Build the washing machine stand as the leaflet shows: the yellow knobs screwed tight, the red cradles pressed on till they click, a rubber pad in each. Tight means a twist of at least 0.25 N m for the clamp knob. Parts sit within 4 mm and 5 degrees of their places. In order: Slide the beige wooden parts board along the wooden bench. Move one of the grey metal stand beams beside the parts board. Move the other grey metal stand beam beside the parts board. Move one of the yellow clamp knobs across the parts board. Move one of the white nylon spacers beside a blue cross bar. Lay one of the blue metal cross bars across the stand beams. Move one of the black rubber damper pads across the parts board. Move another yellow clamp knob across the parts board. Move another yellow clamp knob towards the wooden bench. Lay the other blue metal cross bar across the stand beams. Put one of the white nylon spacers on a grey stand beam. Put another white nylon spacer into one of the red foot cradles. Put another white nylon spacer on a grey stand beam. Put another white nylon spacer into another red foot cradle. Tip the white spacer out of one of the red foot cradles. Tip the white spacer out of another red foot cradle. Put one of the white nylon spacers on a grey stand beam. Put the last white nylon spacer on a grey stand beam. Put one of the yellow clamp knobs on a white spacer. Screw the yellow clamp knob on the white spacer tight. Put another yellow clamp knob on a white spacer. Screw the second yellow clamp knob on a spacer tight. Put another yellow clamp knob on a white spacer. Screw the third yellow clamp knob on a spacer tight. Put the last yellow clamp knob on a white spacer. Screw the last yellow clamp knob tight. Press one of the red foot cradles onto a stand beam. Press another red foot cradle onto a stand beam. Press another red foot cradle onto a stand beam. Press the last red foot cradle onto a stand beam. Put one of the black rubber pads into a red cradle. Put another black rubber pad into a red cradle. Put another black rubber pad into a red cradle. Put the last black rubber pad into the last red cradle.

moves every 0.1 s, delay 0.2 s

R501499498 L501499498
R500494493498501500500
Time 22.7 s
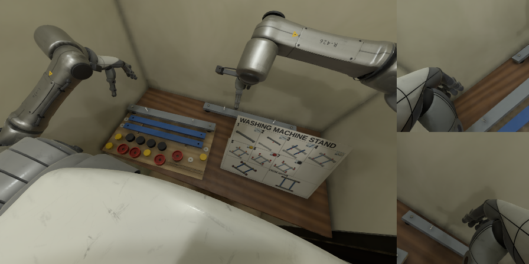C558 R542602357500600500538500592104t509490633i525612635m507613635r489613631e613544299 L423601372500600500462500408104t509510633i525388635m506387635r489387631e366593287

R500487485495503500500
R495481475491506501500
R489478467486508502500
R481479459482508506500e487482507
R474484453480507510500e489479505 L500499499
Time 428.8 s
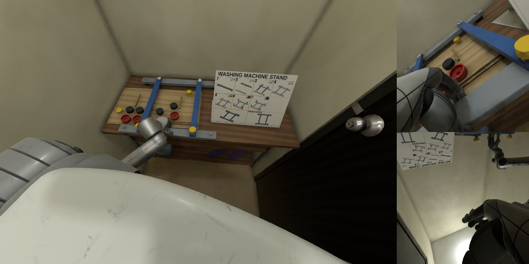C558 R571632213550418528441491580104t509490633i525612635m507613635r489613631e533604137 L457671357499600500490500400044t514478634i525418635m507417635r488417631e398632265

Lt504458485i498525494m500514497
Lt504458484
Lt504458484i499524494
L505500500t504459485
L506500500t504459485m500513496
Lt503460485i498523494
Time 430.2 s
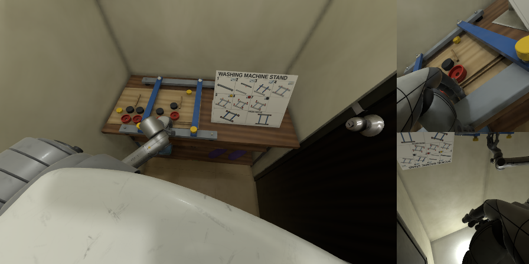C558 R571632213549418528441491580104t509490633i525612635m507613635r489613631e533604137 L459671357499600500491500400045t514480634i524419635m507418635r488418631e400633267

Lt500499500i500499500m500499500r500498500
Lt500499500i500499500m500499500r500498500
Lt499504500i500495500m500495500r500495500
Lt499508499i500491500m500492500r500492500
Lt499507500i500493500m500494500r500494500
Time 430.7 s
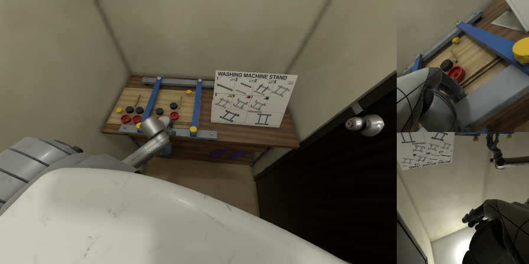C558 R571632213550418528441491580104t509490633i525612635m507613635r489613631e533604137 L460671357500600500491500400049t513482634i524417635m507416635r488416631e400633267

Lt500503500i500498500m500498500r501498500
L501497500t500499500m500501500
L501492500i500502500r500501500
L500485501r500501500
L500478502
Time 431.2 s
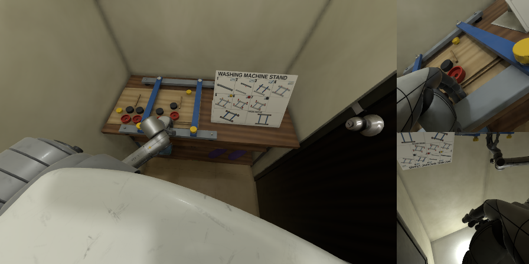C558 R571632213550418528441491580104t509490633i525612635m507613635r489613631e533604137 L460671357500600500491500400062t512488634i524410635m507411635r489410631e400633267

L501471503
L501464503
L501465501
L500472498500500500500e496496512
L500483496e496497507
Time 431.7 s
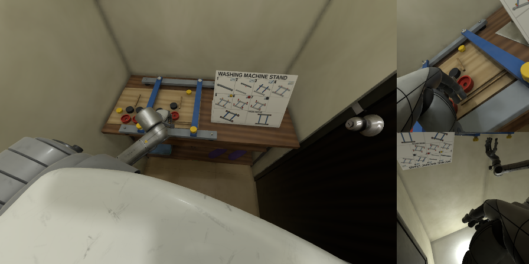C558 R571632213550418528441491580104t509490633i525612635m507613635r489613631e533604137 L460657358500600500491500400060t512488634i524411635m507411635r489411631e399632272

hold
hold
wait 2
Lt500502501i501497501m500499500r500501500
Lt498509502i501490502m500493501r499517495
Lt497517501i501482501m500484501r499540475
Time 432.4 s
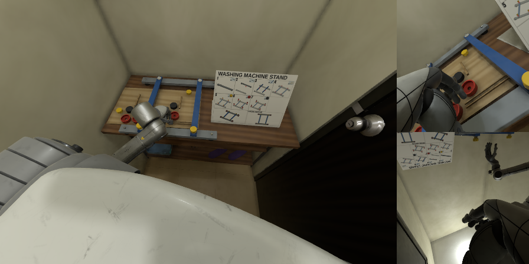C558 R571632213550418528441491580104t509490633i525612635m507613635r489613631e533604137 L460651357500600500491500400060t512488634i524411635m507411635r489411631e398631275

Lt497519499i500483499m500480500r500542454
Li500488498m500484499r503526452
hold
Lt500502499r500501489
Lr500500494
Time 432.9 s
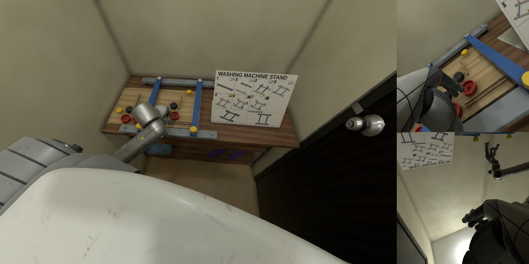C558 R571632213550418528441491580104t509490633i525612635m507613635r489613631e533604137 L460651357500600500491500400102t509508634i525390636m507390636r489457586e398631275

L499499500500499500500t501496501i500499500m500502500r500499496
L491499503500494500500t501492501i500503500m500505500r500499497
L480498505500489500500t502489501i500507500m500508500
L467498507500482500500t502489500i500509500m500510500
L457497508500477500500t502490500i500510500m500511500
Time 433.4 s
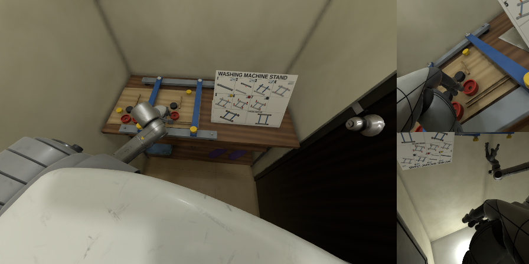C558 R571632213550418528441491580104t509490633i525612635m507613635r489613631e533604137 L458651358500600500494500400100t509506634i525390636m507390635r489457572e398631275

L449497507500473501500t502490500i500510500m500511500
L447497504500471501500t502490500i500510500m500511500e501501491
L449497500500472501500t502489500i500510500m500511500e501501492
L455497497500475501500t501491500i500511500m500511500e502502493
L466498497500481502500t500498500i500504500m500505500e502502495
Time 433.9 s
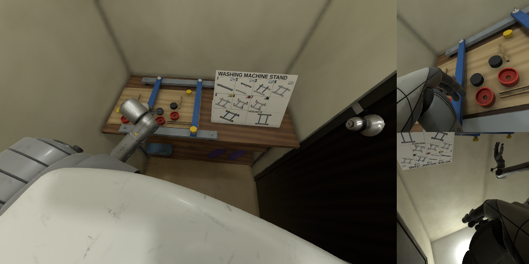C558 R571632213550418528441491580104t509490633i525612635m507613635r489613631e533604137 L436650361501600500535499406066t512489634i525406636m507406635r489457572e399632270

L478498497500487502500t500498500i500504500m500505500
L490499498m500502500
L497499499500498501500t501488498i500508499m500507498r500500497
L500499500t500499500i500502500m500501500r501500500
hold
